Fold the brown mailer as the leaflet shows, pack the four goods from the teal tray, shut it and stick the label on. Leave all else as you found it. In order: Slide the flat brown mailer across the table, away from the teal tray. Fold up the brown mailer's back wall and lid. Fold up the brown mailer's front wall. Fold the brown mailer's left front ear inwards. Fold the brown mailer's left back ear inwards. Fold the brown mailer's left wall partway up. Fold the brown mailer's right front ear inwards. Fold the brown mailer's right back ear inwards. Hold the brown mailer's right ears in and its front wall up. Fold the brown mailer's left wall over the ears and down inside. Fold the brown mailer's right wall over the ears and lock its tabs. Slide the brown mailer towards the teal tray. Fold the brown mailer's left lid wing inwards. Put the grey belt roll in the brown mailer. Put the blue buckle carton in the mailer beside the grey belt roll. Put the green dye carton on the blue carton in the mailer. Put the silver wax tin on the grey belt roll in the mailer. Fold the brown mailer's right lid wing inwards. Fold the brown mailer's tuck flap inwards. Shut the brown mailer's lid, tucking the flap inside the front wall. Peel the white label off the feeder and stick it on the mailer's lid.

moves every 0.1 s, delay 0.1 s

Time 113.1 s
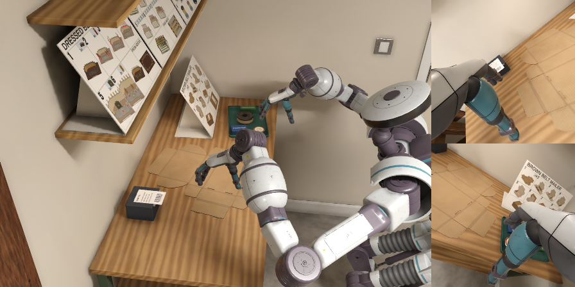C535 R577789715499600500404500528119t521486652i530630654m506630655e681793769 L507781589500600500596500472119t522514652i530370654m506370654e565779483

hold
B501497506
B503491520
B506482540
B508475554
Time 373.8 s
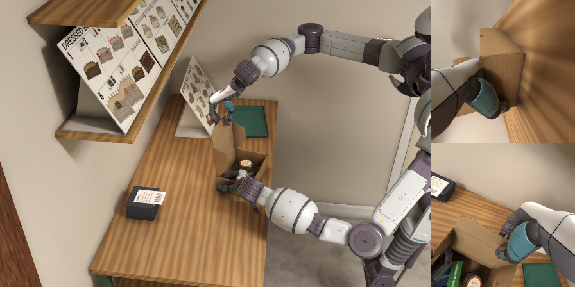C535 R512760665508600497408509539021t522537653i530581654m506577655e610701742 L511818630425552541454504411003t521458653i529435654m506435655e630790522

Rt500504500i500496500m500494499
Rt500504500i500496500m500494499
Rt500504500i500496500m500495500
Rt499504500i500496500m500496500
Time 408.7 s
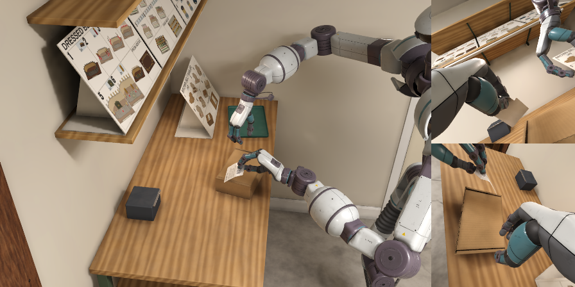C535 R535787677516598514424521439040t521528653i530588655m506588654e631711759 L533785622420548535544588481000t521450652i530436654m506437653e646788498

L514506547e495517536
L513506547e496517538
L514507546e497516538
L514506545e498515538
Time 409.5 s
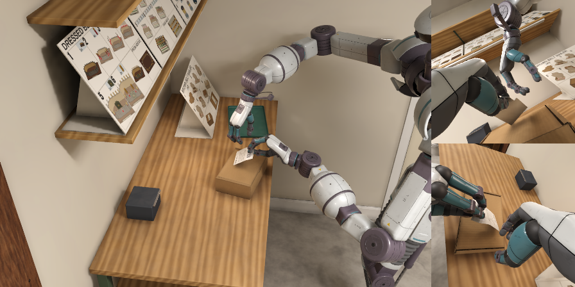C535 R535788677516598514424521439040t521528653i530588655m506588654e631711759 L544790653420548535544588481000t522450652i530436654m506437653e645799523

hold
hold
L501507500
L501513500
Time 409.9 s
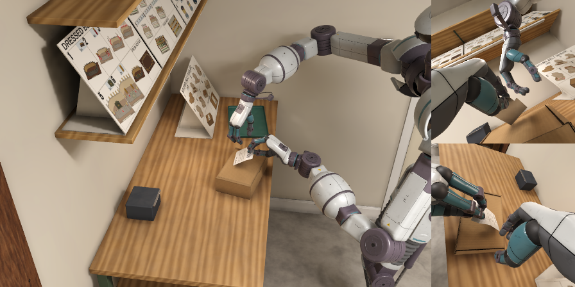C535 R535788677516598514424521439040t521528653i530588655m506588654e631711759 L543790653420548536544588481000t522450652i530437654m506437653e645799523

L502518499
L501516499
L502516499
L502513499e503502500
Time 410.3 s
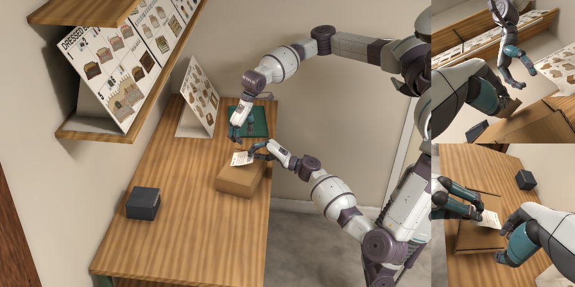C535 R535788677516598514424521439040t521528653i530588655m506588654e631711759 L544797653420548536544588481000t522450652i530437654m506437653e648801524

L502508499e501500499
L500503500e500500499
Le500500501
hold
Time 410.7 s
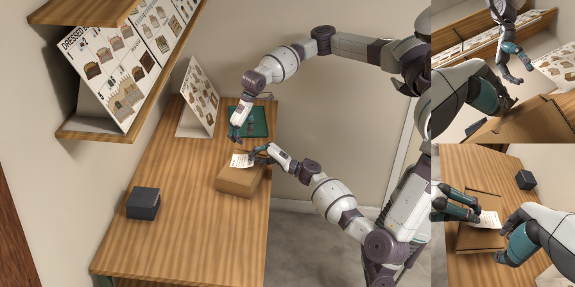C535 R535788677516598514424521439040t521528653i530588655m506588654e631711759 L544799653420548536544588481000t522450652i530437654m506437653e648801523

hold
hold
hold
L500499499
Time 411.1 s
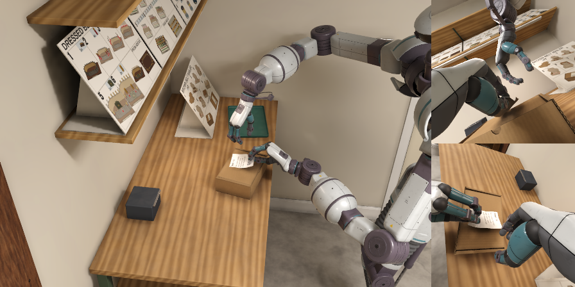C535 R535788677516598514424521439040t521528653i530588655m506588654e631711759 L544799653420548536544588481000t522450652i530437654m506437653e648801523

Lt502493498m499500500
hold
hold
R500502497
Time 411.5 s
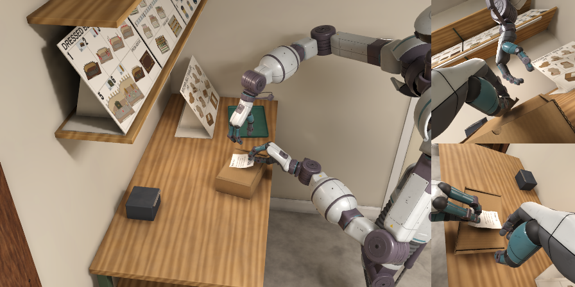C535 R535788677516598514424521439040t521528653i530588655m506588654e631711759 L544799652420548536544588481000t522450652i531436654m505437653e648801523

R499504493 L500500501500501500500
R499505490 L500500502500502500500
R498504490 L500500501500502500500
R498505491 L500500501500502500500
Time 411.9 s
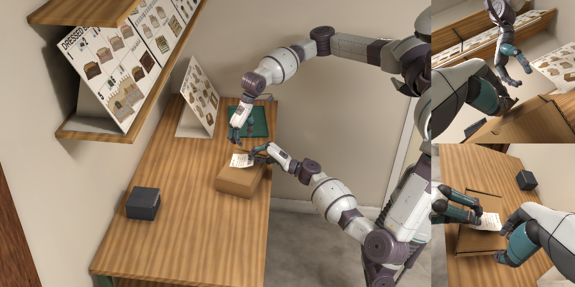C535 R535789675516598514424521439040t521528653i530588655m506588654e629712758 L545799653420548537544588481000t522450652i531436654m505437653e648801523

R498506492 L500500502500503500500
R498506492 L500500502500503500500
R498505493 L500500501500502500500
R498503495
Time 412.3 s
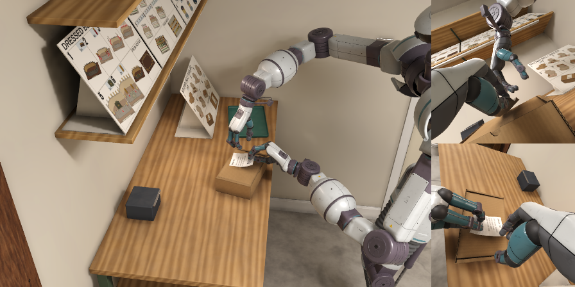C535 R534791671516598514424521439040t521528653i530588655m506588654e627713756 L544799654422548539543588479000t522450652i531436654m505437653e647800522

L500501500500501500500
hold
L500500500
hold
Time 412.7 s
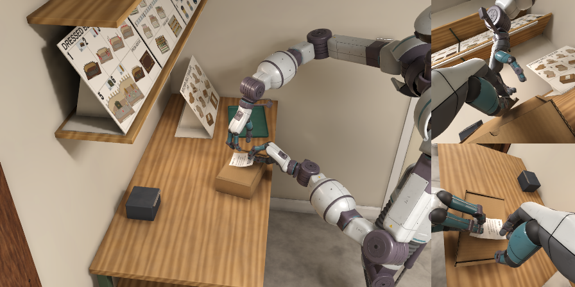C535 R534792670516598514424521439040t521528653i530588655m506588654e626713755 L545799654422548540543588478000t522450652i531436654m505437653e647800521

R499505495
R496514487
R494521482
R494520485 L499501500
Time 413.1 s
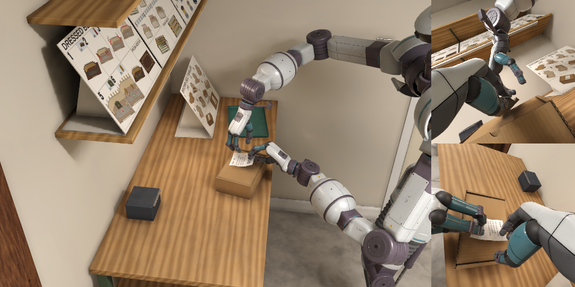C535 R533794668516598514424521439040t521528653i530588655m506588654e625715754 L545799654422548540543588478000t522450652i531436654m505437653e647800521

R496516491e493505492
R499512496 L499500501
R500511499 L499500501
R501512499 Li499509496m501501499
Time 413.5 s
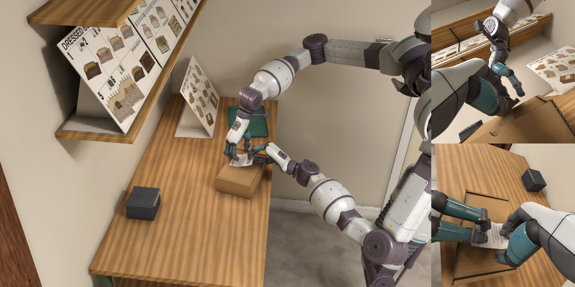C535 R531801663517598514424522439040t521528653i530588655m506588654e621718750 L544799654422548540543588479000t522450652i531437654m505436653e647800522

R500510499
L499500500
Rm499502501
R502507502i499504500
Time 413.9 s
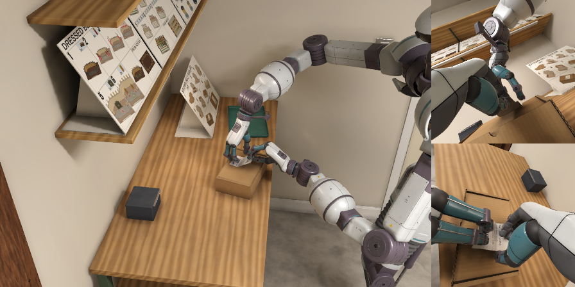C535 R531803663515598513424520439037t521528653i530585654m506587654e621719749 L544799654422548540543588478000t522451652i530438654m506435654e647800522

Ri500505500 L499500500
Ri500506501m500503502 Li499507498m500504499
hold
Ri500506502m500504502
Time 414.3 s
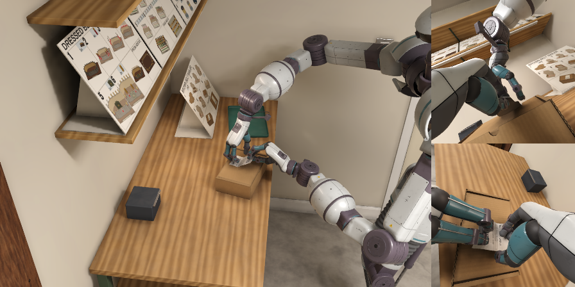C535 R531803663515598513424520438038t521528653i530585653m505587653e621719750 L544800654422548540543588478000t522451652i530437654m506435654e647800522

Ri500507501 L498500500
Ri500507501m500504502
Ri500507501
Ri500507501
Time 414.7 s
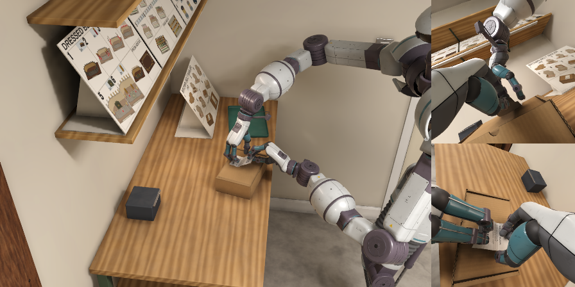C535 R531803663515598513424520438039t521528653i530586654m506588654e622719750 L544799654422548540543588478000t522452653i530438654m506435654e647800522

Ri500508502m500504502
hold
R500508501
R500509501i500509501m500504502
hold
Rm500505502
hold
Ri500510501
Ri500510502
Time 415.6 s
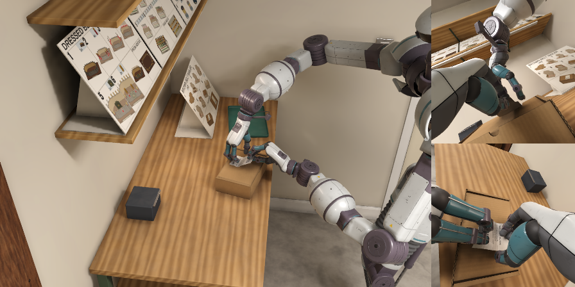C535 R531803663515598513424520438039t521528653i530587654m506587654e622719750 L544799654422548540543588478000t522452653i530438654m506435654e647800522

Ri500510502m500506503 Lt500499500i500497501m500497500
Ri500510502 Lt500499500i499497501m501497500
Lt500499500m501497500
Ri500510501 Li499497501m501497500
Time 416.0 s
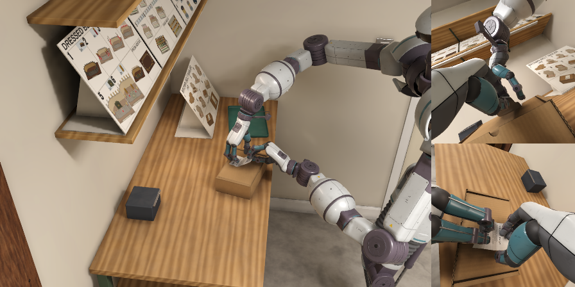C535 R531803663515598513424520438040t521528653i530587655m506588655e622719750 L544799654422548540543588478000t522452653i529435655m506433654e647800522

Rm500505501 Li500497501m500497500
Ri500511501 Li500497501m499497500
Lt500501500i501497501m499497500
Li501497501m499497500
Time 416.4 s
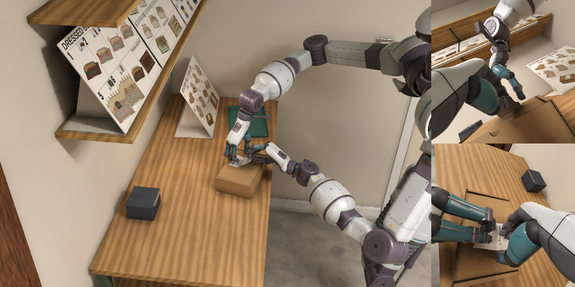C535 R531803663515598513424520438040t521528653i530588655m506589655e622719750 L544799654422548540543588479001t522451653i529432656m506429654e647800522

Li501497501m500497500
Li500497501m500497500
Lt500499500i500497501m500497500
Li500497501m500497500
